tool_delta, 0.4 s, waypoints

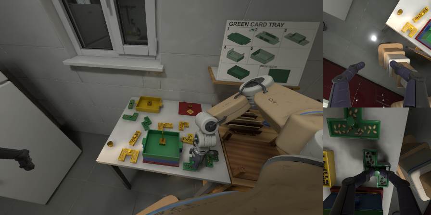R 175 640 247, 0 100 0, -13 0 -99, 9, tips 0 -13 145, 0 12 146. L -379 312 93, 0 100 0, 90 0 44, 59, tips 0 38 146, 0 -38 146. Base. Head -26 43. Camera 1477, 0 68 73, 100 0 0

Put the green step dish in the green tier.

R499500496500500500491t500514494i500479490 L500500500500500500501t500500500i500500500 B500500500
